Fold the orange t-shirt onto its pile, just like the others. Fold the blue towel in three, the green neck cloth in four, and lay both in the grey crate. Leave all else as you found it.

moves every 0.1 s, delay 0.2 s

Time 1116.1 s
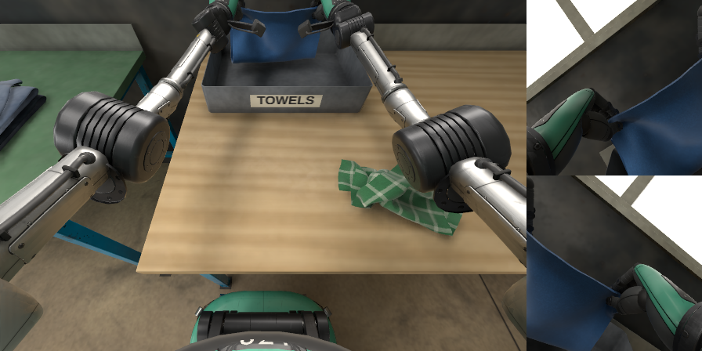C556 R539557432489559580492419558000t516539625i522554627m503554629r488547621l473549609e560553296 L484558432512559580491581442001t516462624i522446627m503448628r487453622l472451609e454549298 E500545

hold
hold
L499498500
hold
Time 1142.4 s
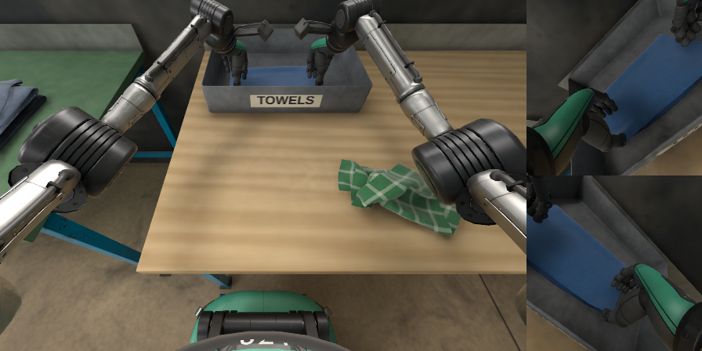C556 R539585396500600500486500599046t515516624i521577625m504578625r488578622l472580609e569556294 L483587395500600500486500401047t515484624i521423626m504422625r487422622l472421609e440553297 E500545

R500478496501500500500 L500478497502500500500
R500479496 L500479497e494493502
R500482496501500501500 L500481496501500500500e494493502
R500484497 L500484497
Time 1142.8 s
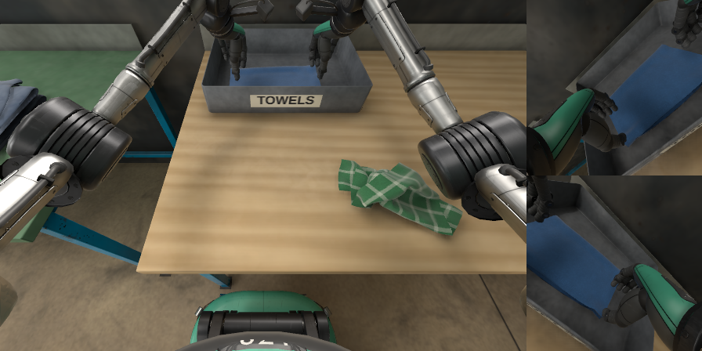C556 R539577395500600502486499599046t515516624i521577625m504578625r488578622l472580609e570555294 L483579394500600502486502401047t515484624i521423626m504422625r487422622l472421609e438552298 E500545

R500486497501500500500 L500487497501500500500
R500492498 L500493498
L500497499
hold
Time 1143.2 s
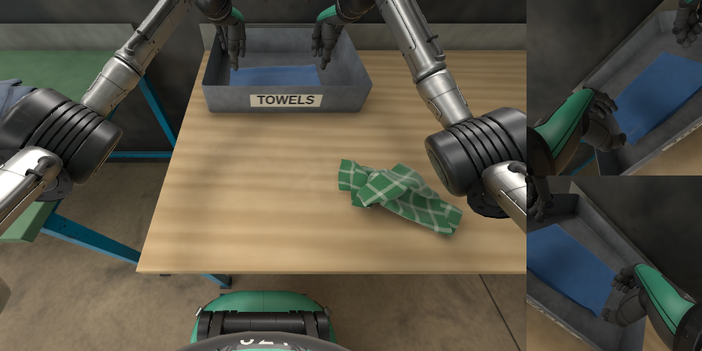C556 R539570393500600503486497599046t515516624i521577625m504578625r488578622l472580609e572553295 L483572393500600503486503401047t515484624i521423626m504422625r487422622l472421609e436549298 E500545

hold
hold
hold
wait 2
L501499499
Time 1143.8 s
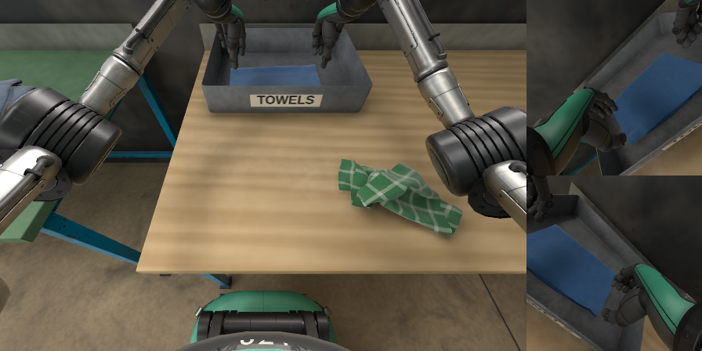C556 R539570393500600503486497599046t515516624i521577625m504578625r488578622l472580609e572553295 L483571392500600503486503401047t515484624i521423626m504422625r487422622l472421609e436549298 E500545

hold
R500499499
hold
R500497499 L499497500
R500491499501500500500e499491498 L499491499e504495497
R500482499e495483496 L500483499e508487494
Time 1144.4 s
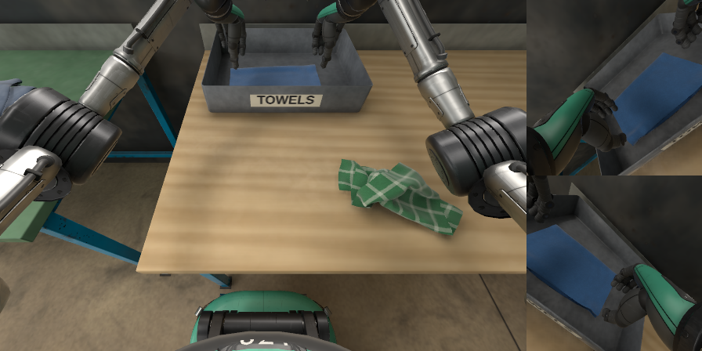C556 R539570393500600503486497599046t515516624i521577625m504578625r488578622l472580609e572553295 L484571392500600503486503401047t515484624i521423626m504422625r487422622l472421609e436549298 E500545

R500475498e491476495 L501475498501500500500e510479493
R499474498e490474496 L500473498e511476493
R500475499e491473496 L499475500e510475494
R500479500e492475495 L500480500500500500500e508476494
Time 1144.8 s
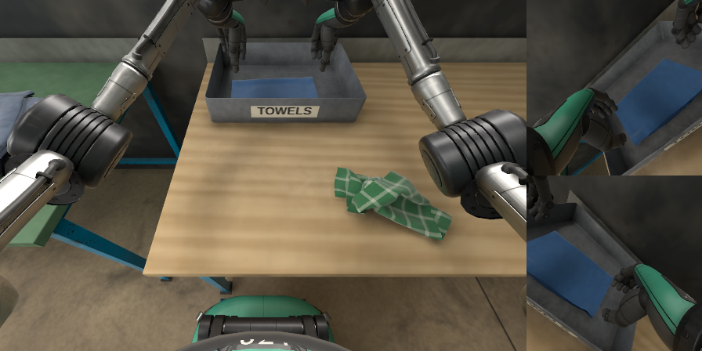C554 R539568396500600504486496599046t515516624i521577625m504578625r488578622l472580609e570554297 L484570395500600504486504401047t515484624i521423626m504422625r487422622l472421609e439551300 E500545

R500482501e493476495 L500481500e507476494
R500481500e493475495 L501481500e508476494
R500480499e494475495 L500481500e508475494
R500481499e494475495 L500481500e507475494
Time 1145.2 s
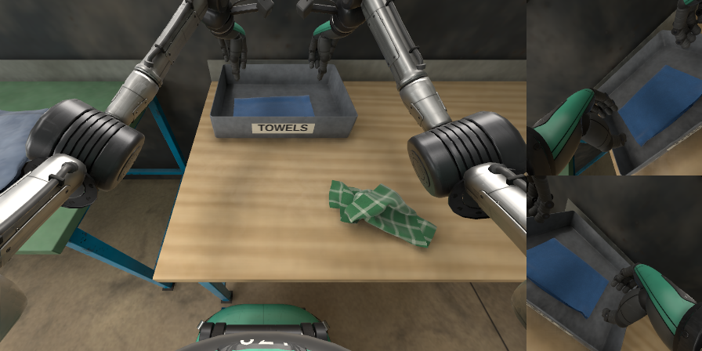C552 R539569401500600504486496599046t515516624i521577625m504578625r488578622l472580609e566551299 L484571400500600504486504401047t515484624i521423626m504422625r487422622l472421609e444549301 E500545

R500482500e493475496 L500482500e507475495
R500482501e493475496 L500482500e507476495
R500482500e493475496 L500482500e508475495
R500482500e493474496 L500482500e508473495
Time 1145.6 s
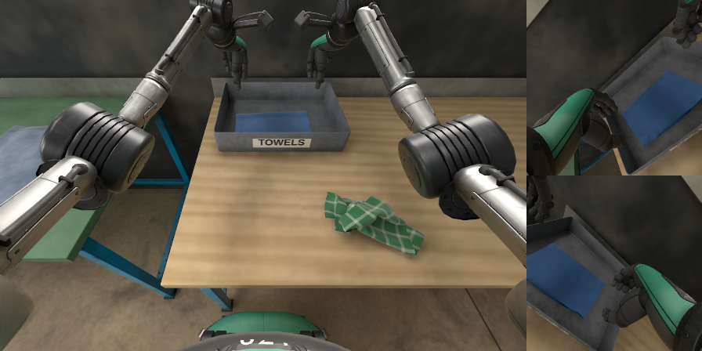C550 R539571405500600504486496599046t515516624i521577625m504578625r488578622l472580609e563550302 L484572404500600504486504401047t515484624i521423626m504422625r487422622l472421609e448547303 E500545

R500485500e493474496 L500484500500500500500e508473495
R499491499e493480497 L500491500e508480496
R500497500499500500500e495491498 L500498500e505491498
Le502501501
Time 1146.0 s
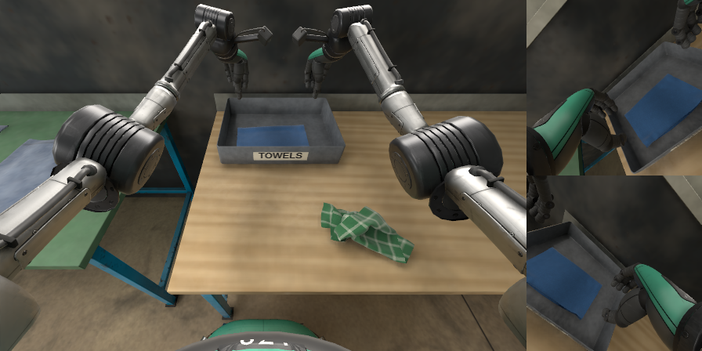C548 R539574408500600504486496599046t515516624i521577625m504578625r488578622l472580609e560551303 L484575407501600504486504401047t515484624i521423626m504422625r487422622l472421609e450548305 E500545

R500501501
L500498501500500500500
hold
hold
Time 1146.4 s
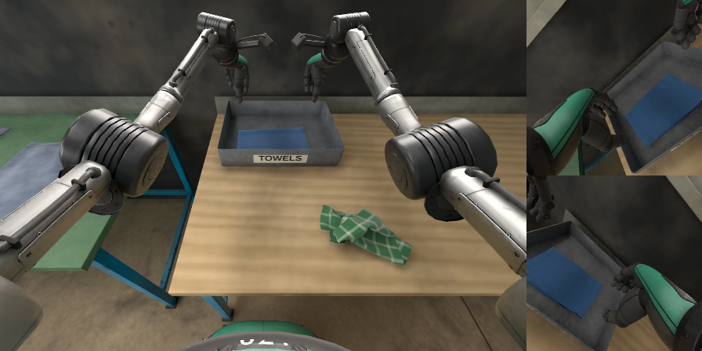C548 R539576408499600503486497599046t515516624i521577625m504578625r488578622l472580609e559550303 L484577408500600503486503401047t515484624i521423626m504422625r487422622l472421609e452547304 E500545

B499496500
B496490500
B493483500
B491477500
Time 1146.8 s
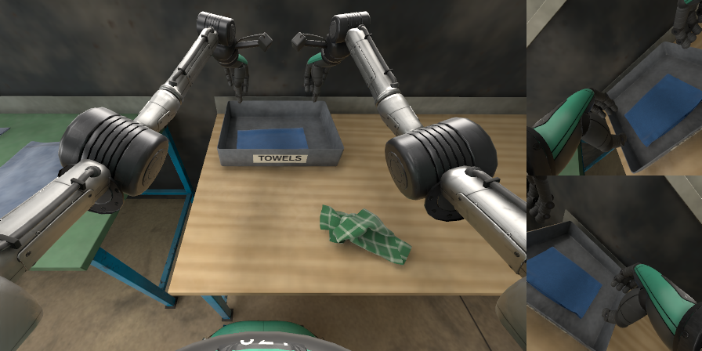C548 R539575408500600503486497599046t515516624i521577625m504578625r488578622l472580609e559550303 L484577408501600503486503401047t515484624i521423626m504422625r487422622l472421609e452547304 E500545

B488470500
B486465500
B484460501
B483457501
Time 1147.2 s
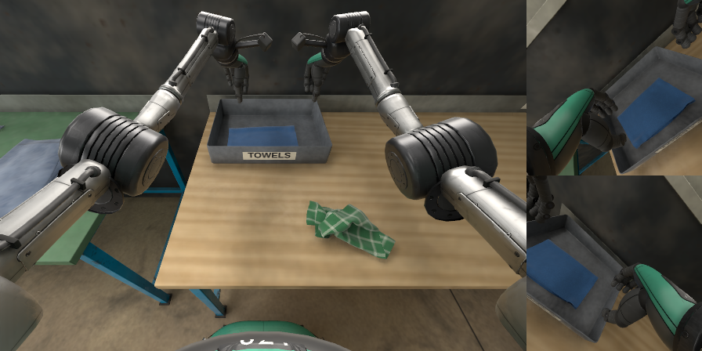C548 R539576408500600503486497599046t515516624i521577625m504578625r488578622l472580609e557550304 L484577408501600503486503401047t515484624i521423626m504422625r487422622l472421609e450547305 E500545

B481454500
B480451500
B480450501
L501498499 B480451501
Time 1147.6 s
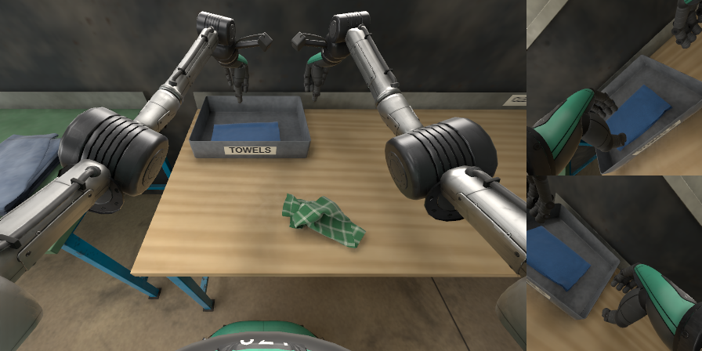C548 R539576408500600503486497599046t515516624i521577625m504578625r488578622l472580609e559550303 L484577408501600503486503401047t515484624i521423626m504422625r487422622l472421609e452547304 E500545

B481452500
B482454500
B483458500
B484462500
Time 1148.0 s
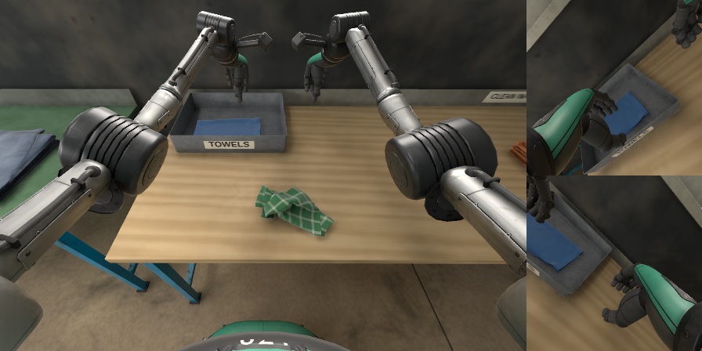C548 R539575408499600503486497599046t515516624i521577625m504578625r488578622l472580609e559550303 L484577408500600503486503401047t515484624i521423626m504422625r487422622l472421609e451547304 E500545

B487467500
B489473500
B492480500
B494486500
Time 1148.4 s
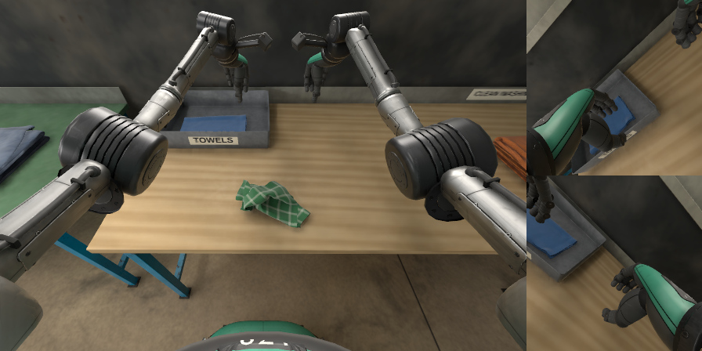C548 R539575408499600503487497599046t515516624i521577625m504578625r488578622l472580609e557550304 L484576408500600503486503401047t515484624i521423626m504422625r487422622l472421609e450547305 E500545

hold
hold
hold
hold
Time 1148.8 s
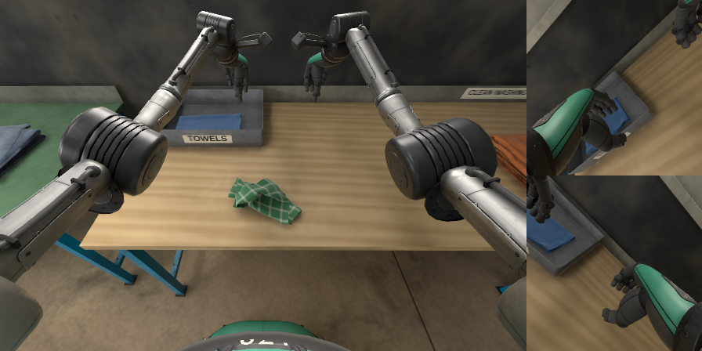C548 R539575408499600503487497599046t515516624i521577625m504578625r488578622l472580609e558550303 L483576408500600503486503401047t515484624i521423626m504422625r487422622l472421609e451547304 E500545

hold
hold
hold
hold
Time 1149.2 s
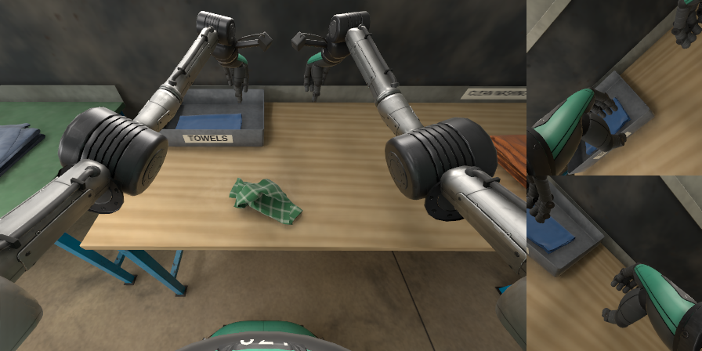C548 R539575408500600503486497599046t515516624i521577625m504578625r488578622l472580609e559550303 L484577408500600503486503401047t515484624i521423626m504422625r487422622l472421609e452547304 E500545

hold
hold
R504501492503499501500 L497504494501504500500t500499500i500501500m500501500r500502500
R509503483506497502500 L494509488501508500500r500505500l501505500
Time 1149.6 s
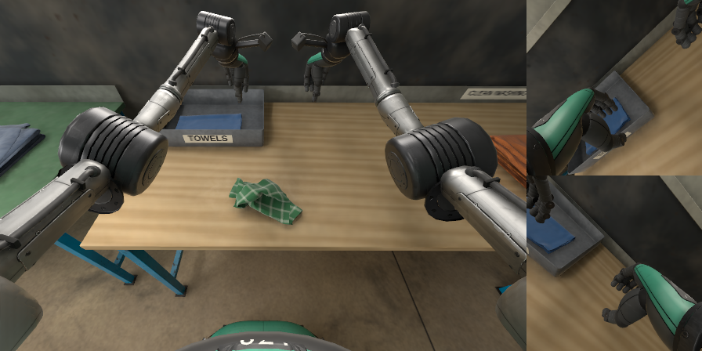C548 R539575408500600503486497599046t515516624i521577625m504578625r488578622l472580609e559550303 L484577408500600503486503401047t515484624i521423626m504422625r487422622l472421609e452547304 E500545

R512506477507496502500 L492512484501510499500t501489498i500505499m500503499
R513506474508495502500 L491513482501512499500t500498500i500502500m500502500l500501500
R514507471509495503500 L490516481502514499500t500496500i500503500l500501500
R515508469509495503500 L490517480502515499500t501484497i500509499m500505499e475526487
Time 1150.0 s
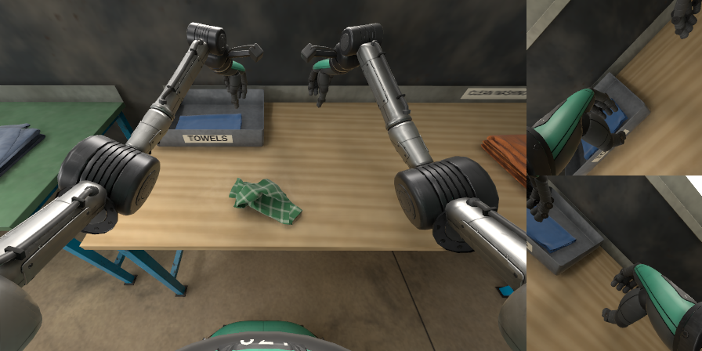C548 R542577401497599512482488598046t515516624i521577625m504578625r488578622l472580609e566562298 L481581402502600505474505404038t516478624i521426625m504425625r487426622l473425609e446556302 E500545

R515510466510494503500 L491519478501515499500t500499500i500501500m500501500e472521487
R515511464511493504500 L492521478501516499500t499505501m500501500e475520486
R516512463511493504500 L494522478502518499500e481520485
R516512463511493504500 L496522478502518499500i500499500e485518484
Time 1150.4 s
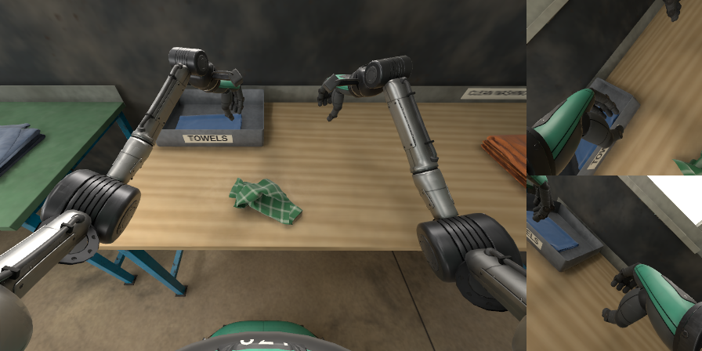C548 R549580388492596527475472593046t515516624i521577625m504578625r488578622l472580609e578579284 L477589393504600507453508412029t516473623i521430625m504427625r487427622l473425609e435568296 E500545

R515513462510492504500 L498523478501518499500t500501500
R514515461509491505500 L499525479500518499500
R513516462508491505500 L499525480500518499500
R513516463508491505500 L500524481500518499500
